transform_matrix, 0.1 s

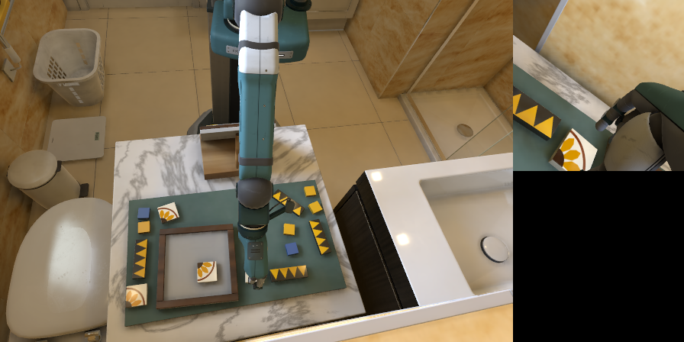R 778 53 57, 1 1 -100, 100 4 1, 38, tips 16 10 125, 15 83 125, 6 43 74. Base. Camera 936 -12 822, -49 7 -87, -1 100 9
matrix: -0.039 0.999 0.013 0.778 0.999 0.038 0.011 0.053 0.011 0.014 -1.000 0.057; gripper: 0.038; thumb: 0.016 0.010 0.125; index: 0.015 0.083 0.125; middle: 0.006 0.043 0.074
base: 0.000 0.000 0.000

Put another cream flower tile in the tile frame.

matrix: -0.038 0.999 0.013 0.779 0.999 0.038 0.011 0.054 0.010 0.014 -1.000 0.040; thumb: 0.016 0.011 0.125
